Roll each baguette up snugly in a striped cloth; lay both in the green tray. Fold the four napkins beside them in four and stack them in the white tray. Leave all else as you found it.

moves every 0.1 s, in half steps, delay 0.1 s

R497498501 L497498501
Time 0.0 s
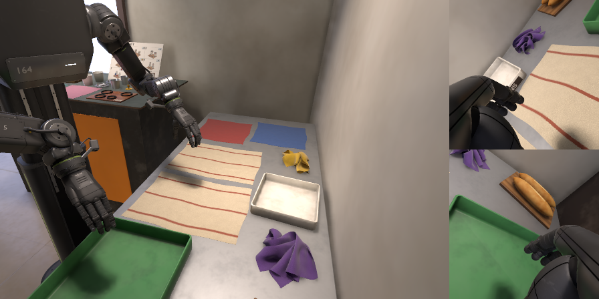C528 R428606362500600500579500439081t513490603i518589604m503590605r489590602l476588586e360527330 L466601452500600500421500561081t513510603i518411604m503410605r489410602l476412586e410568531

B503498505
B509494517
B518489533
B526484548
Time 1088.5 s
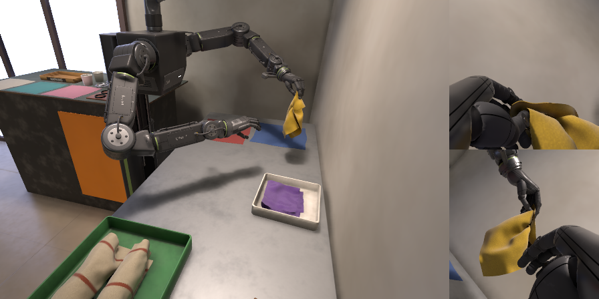C528 R528602477563568538564427524039t513514604i518565605m503566605r489566602l477568592e421587420 L576574506525586456458550575000t518444595i518435606m504464603r489462602l477460591e520522602

R460506488537518501500 L450484494498500499500
R462506489537520501500 L450486494
R462506489537520501500 L450486494
R462506489538520502500 L450486494
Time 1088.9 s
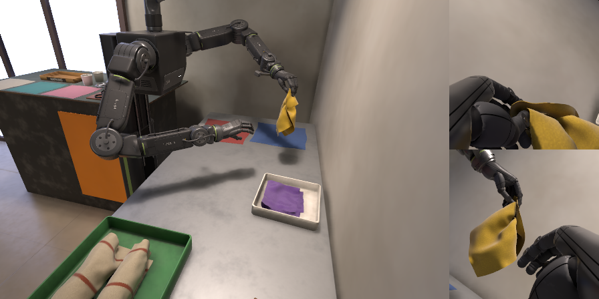C528 R522603475567559545566424502039t513514604i518565605m503566605r489566602l477568592e409593427 L568571504526586456458551575000t518444595i518435606m504464603r489462602l477460591e519519604

R462506489538520502500 L450486494
R462506489538520502500 L450488494498502499500
R462506489538520502500 L450486494
R461506491537520501500 L449486496
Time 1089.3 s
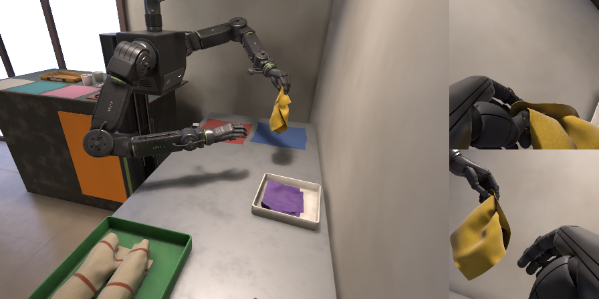C528 R516603473572550549565428478039t513514604i518565605m503566605r489566602l477568592e399598437 L560569503526586455459552575000t518444595i518435606m504464603r489462602l477460591e517516606

R461506491537520501500 L449486496
R462506489538520499500 L450486494497500501500e495484501
R462504489538520499500 L450486494e495484501
R464504490537518501500 L450488494
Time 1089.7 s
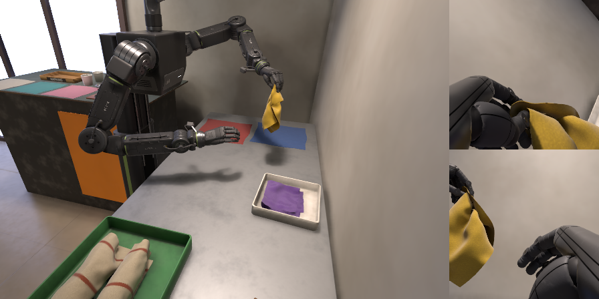C528 R510604471577539550562435456039t513514604i518565605m503566605r489566602l477568592e389600449 L552567502526585454459553574000t518444595i518435606m504464603r489462602l477460591e516514607

R463504492536518502500 L453488493
R469506493531516502500 L459488494
R473504495525514501500 L465490496
R480502495519510500500 L473492498
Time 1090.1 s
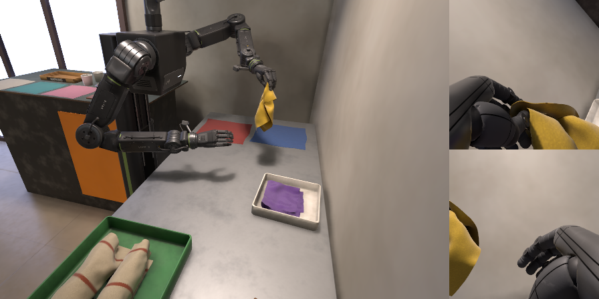C528 R504605470582530549557447438039t513514604i518565605m503566605r489566602l477568592e382600459 L545565501526585454459553574000t518444595i518435606m504464603r489462602l477460591e515512607

R486500496514506499500 L480494498
hold
R496500500
hold
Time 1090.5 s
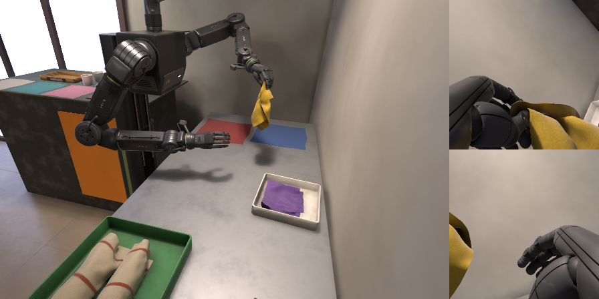C528 R502605469584526549555452432039t513514604i518565605m503566605r489566602l477568592e380599463 L542565501526585454459553574000t518444595i518435606m504464603r489462602l477460591e515511607

hold
hold
hold
hold
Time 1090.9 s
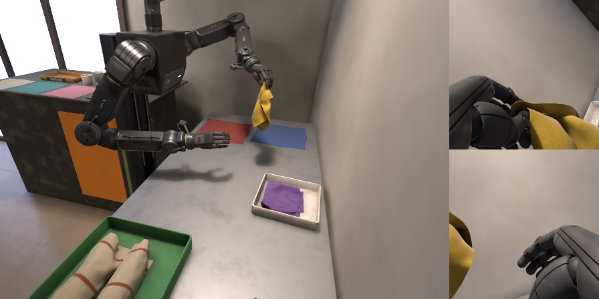C528 R502605469584526549555452432039t513514604i518565605m503566605r489566602l477568592e379599463 L542565501526585454459553574000t518444595i518435606m504464603r489462602l477460591e515511607

hold
hold
hold
hold
hold
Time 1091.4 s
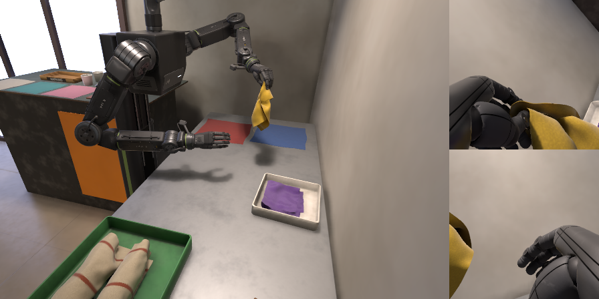C528 R502605469583526549555452432039t513514604i518565605m503566605r489566602l477568592e379599463 L542565501526585454459553574000t518444595i518435606m504464603r489462602l477460591e515511607

hold
L498500499501502498500
L498500496501506498500
L495500492501512498500
L494500490503518499500
L495500485504524500500
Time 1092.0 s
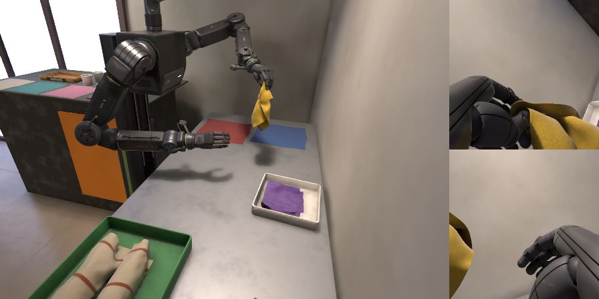C528 R502605469583526549555452432039t513514604i518565605m503566605r489566602l477568592e379599463 L542565500525585453461553576000t518444595i518435606m504464603r489462602l477460591e515511607

L493500480506530501500
L494500475506534501500
L495500474507536500500
L493502473507538500500
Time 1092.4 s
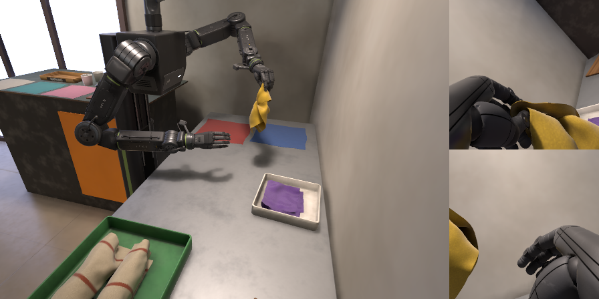C528 R502605469584526549555452432039t513514604i518565605m503566605r489566602l477568592e379599463 L541565497517587453474550582000t518444595i518435606m504464603r489462602l477460591e516510604

L493502473507538500500
L493502473507538500500
L493500473507538500500
L493500473507538500500
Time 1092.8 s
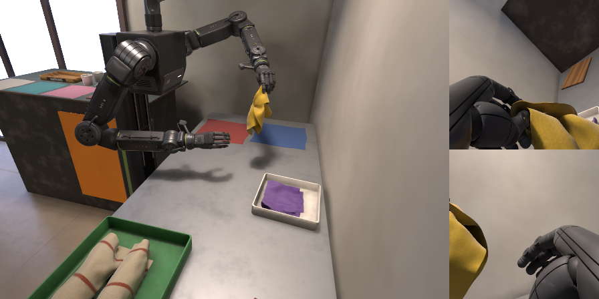C528 R502605469584526549555452432039t513514604i518565605m503566605r489566602l477568592e379599463 L540566492507589454493546588000t518444595i518435606m504464603r489462602l477460591e518509598

L493502473506538501500
L493502473506538501500
L493502473507538500500
L492502474507538500500
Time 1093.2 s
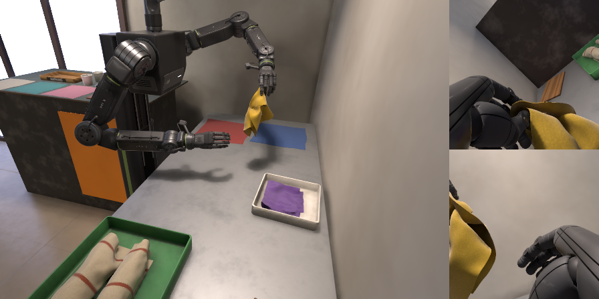C528 R502605469584526549555452432039t513514604i518565605m503566605r489566602l477568592e379599463 L538566487496590457513543590000t518444595i518435606m504465603r489462602l477460591e520510590

L492502474507536500500
L494500478504530500500
L494500483504524500500
L495500488503518499500
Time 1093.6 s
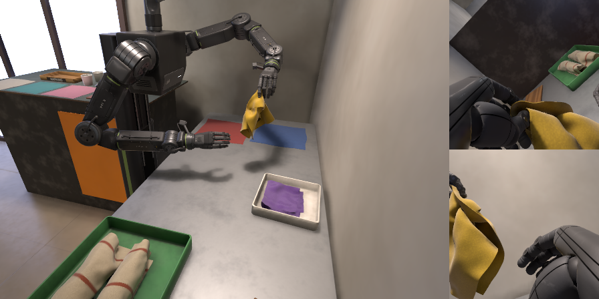C528 R502605469584526549555452432039t513514604i518565605m503566605r489566602l477568592e379599463 L537567483488592463531539587000t518444595i518435606m504465603r489462602l477460591e521512581

L495500492503512499500
hold
hold
L497498501500502500500
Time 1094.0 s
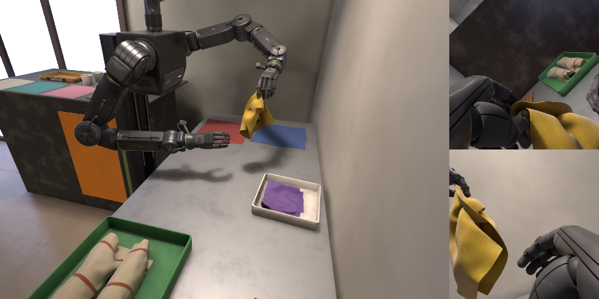C528 R502605469584526549555452432039t513514604i518565605m503566605r489566602l477568592e379599463 L537567481485593466539538584000t518444595i518435606m504465603r489462602l477460591e521513577

hold
hold
hold
L499500502
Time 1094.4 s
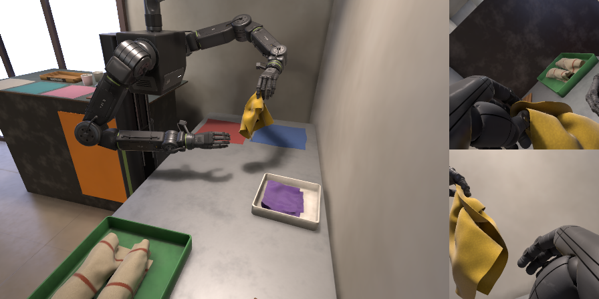C528 R502605469583526549555452432039t513514604i518565605m503566605r489566602l477568592e379599463 L537567481485593466539538584000t518444595i518435606m504465603r489462602l477460591e521513576

hold
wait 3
R502500501502498501500t500502500r500498500l500498500
R504502500503496502500t500510499i500496500m500498500
R511504497508492502500t500502500i500499500m500499500
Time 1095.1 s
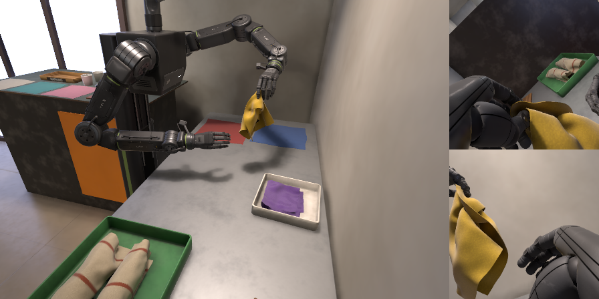C528 R502605469583526549555452432038t513515604i518565605m503566605r490565602l477567592e379599463 L537567481485593466539538584000t518444595i518435606m504465603r489462602l477460591e522513576

R516504493510490503500t501509499i500495500m500497500
R522508490513484505500t500496500i500501500m500499500
R528510488517480507500t500496500
R533512487520476509500t499494501
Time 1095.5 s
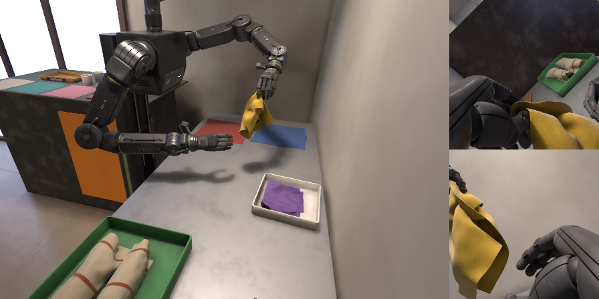C528 R505606468579524556561458433031t513519604i518562605m503563605r490564602l477566592e383599456 L537567481485593466539538584000t518444595i518435606m504465603r489462602l477460591e522513576

R536512486522474510500t500497501
R537512485523474511500
R539514486524474510500
R540514484524474510500
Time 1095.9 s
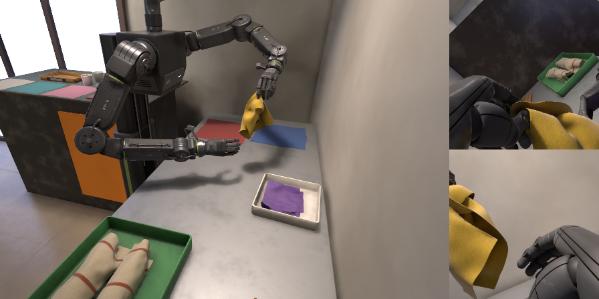C528 R511608467568520570573470438036t513515605i518564605m503564605r490564602l477566592e392596439 L537567481485593466539537584000t518444595i518435606m504465603r489462602l477460591e522513576

R538514483523474511500
R536514482521474512500
R533514483519476511500
R529510487517478507500
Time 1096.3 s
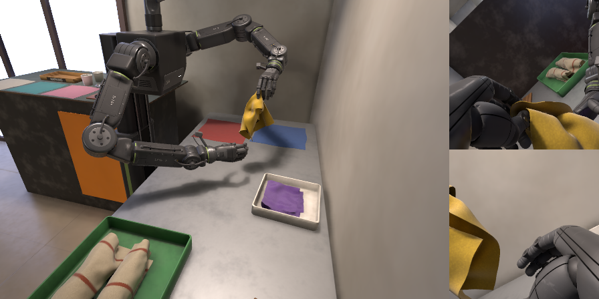C528 R518611464555513582583483447036t513515605i518564605m503564605r490564602l477566592e406587421 L537567481485593466539537584000t518444595i518435606m504465603r489462602l477460591e521513576

R523508488514482508500
R516506493510486506500
R509504496
R505500499503496502500
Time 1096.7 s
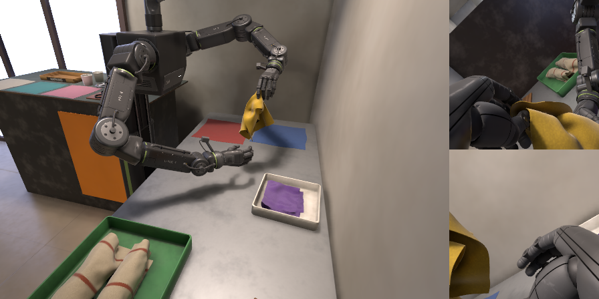C528 R522612462547507588588490454036t513515605i518564605m503564605r490564602l477566592e417580415 L537567481485593466539537584000t518444595i518435606m504465603r489462602l477460591e521513577

R502498501
hold
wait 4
R500498504
hold
